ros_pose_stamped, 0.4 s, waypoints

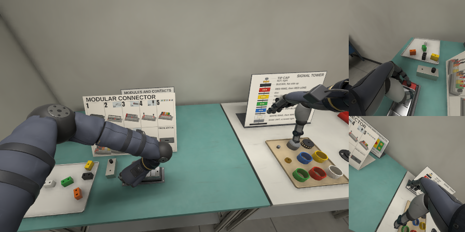R 408 -365 337, 0 0 -100, 100 0 0, 96, tips 15 -12 123, 21 106 124, 4 106 125, -13 107 122, -28 104 102. L 445 157 55, 39 33 -86, 65 -76 0, 17, tips 15 -23 124, 16 -65 125, 6 -44 74, -10 -40 66, -21 -39 60. Base. Head -6 43. Camera 132 -9 654, 73 -7 -68, -10 -99 0
right_pose: {position: {x: 0.4078, y: -0.3652, z: 0.3367}, orientation: {x: -0.707, y: -0.707, z: -0.001, w: 0.000}}
right_gripper: {position: 0.0960}
right_thumb: {thumb_x: 0.0149, thumb_y: -0.0120, thumb_z: 0.1231}
right_index: {index_x: 0.0211, index_y: 0.1056, index_z: 0.1242}
right_middle: {middle_x: 0.0039, middle_y: 0.1062, middle_z: 0.1253}
right_ring: {ring_x: -0.0125, ring_y: 0.1067, ring_z: 0.1216}
right_little: {little_x: -0.0282, little_y: 0.1044, little_z: 0.1022}
left_pose: {position: {x: 0.4451, y: 0.1566, z: 0.0550}, orientation: {x: -0.904, y: -0.332, z: -0.251, w: 0.093}}
left_gripper: {position: 0.0167}
left_thumb: {thumb_x: 0.0155, thumb_y: -0.0226, thumb_z: 0.1239}
left_index: {index_x: 0.0157, index_y: -0.0652, index_z: 0.1251}
left_middle: {middle_x: 0.0064, middle_y: -0.0435, middle_z: 0.0741}
left_ring: {ring_x: -0.0098, ring_y: -0.0403, ring_z: 0.0658}
left_little: {little_x: -0.0210, little_y: -0.0390, little_z: 0.0595}
base: {forward: 0.0000, left: 0.0000, turn_left: 0.000}
head: {pan: -0.102, tilt: 0.748}

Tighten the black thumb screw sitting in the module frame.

right_pose: {position: {x: 0.4079, y: -0.3646, z: 0.3369}, orientation: {x: -0.707, y: -0.707, z: -0.001, w: 0.000}}
left_pose: {position: {x: 0.4454, y: 0.1576, z: 0.0549}, orientation: {x: -0.904, y: -0.327, z: -0.260, w: 0.093}}
left_gripper: {position: 0.0158}
left_thumb: {thumb_x: 0.0144, thumb_y: -0.0244, thumb_z: 0.1244}
left_index: {index_x: 0.0146, index_y: -0.0703, index_z: 0.1259}
left_middle: {middle_x: 0.0065, middle_y: -0.0436, middle_z: 0.0738}
left_ring: {ring_x: -0.0098, ring_y: -0.0402, ring_z: 0.0657}
left_little: {little_x: -0.0211, little_y: -0.0391, little_z: 0.0592}
base: {forward: -0.0001, left: 0.0000, turn_left: 0.000}
